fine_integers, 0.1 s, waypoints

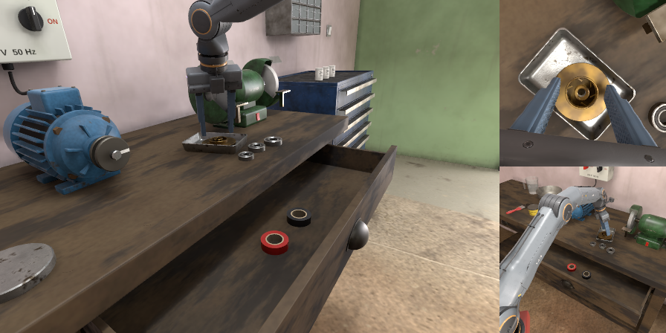R 606 635 215, 29 3 -96, 11 -99 0, 64. Camera -143 657 409, 91 -13 -39, -16 -99 -5
60621,63467,21483,-30911,-1699,-4565,6429

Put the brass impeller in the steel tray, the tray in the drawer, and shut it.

60756,63667,21683,-30501,-3848,-4379,6429
